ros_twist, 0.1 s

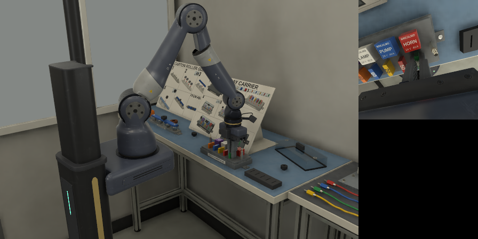R 372 -195 46, -1 0 -100, -13 -99 0, 8. Base. Camera -637 -1034 636, 63 71 -32, 74 -67 -3

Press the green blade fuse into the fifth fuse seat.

twist: {linear: {x: 0.000, y: 0.000, z: 0.000}, angular: {x: 0.00, y: 0.00, z: 0.00}}
gripper: {position: 0.000}
cmd_vel: {linear: {x: 0.000, y: 0.000}, angular: {z: 0.00}}
